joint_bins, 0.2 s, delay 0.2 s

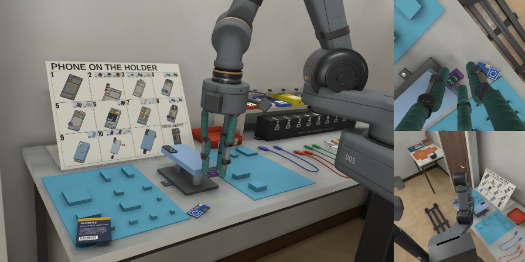R joints 56 -32 15 147 -6 21 -45, 344 -220 82, 0 0 -100, -27 96 0, 33. Torso joints 746. Base. Camera 647 439 390, -34 -89 -30, -94 32 10

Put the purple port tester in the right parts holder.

126 132 128 129 128 127 126 65 128 128 128 128
